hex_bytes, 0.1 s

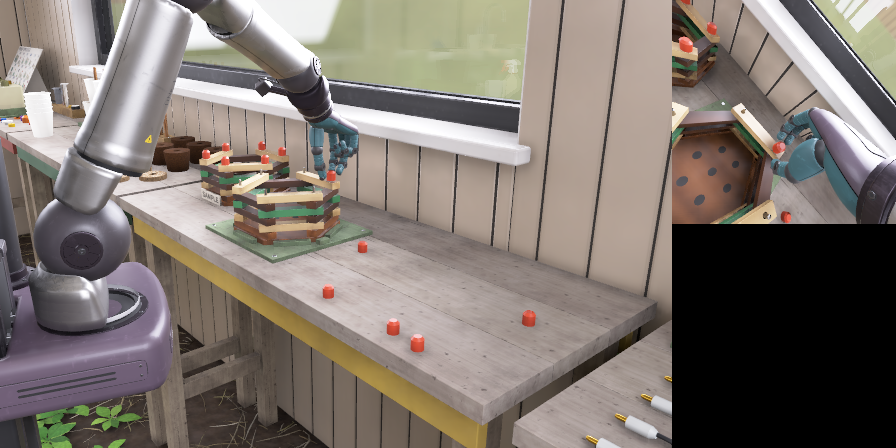R -15 297 1208, 1 100 3, 54 -3 84, 31, tips 15 24 125, 24 70 125, 6 70 125, -10 40 66, -22 39 60. Base. Camera 422, 0 32 95, 100 1 0

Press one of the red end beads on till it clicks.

8048387B68117F7800AD4800800800800800800800800800800800800800800800800800800
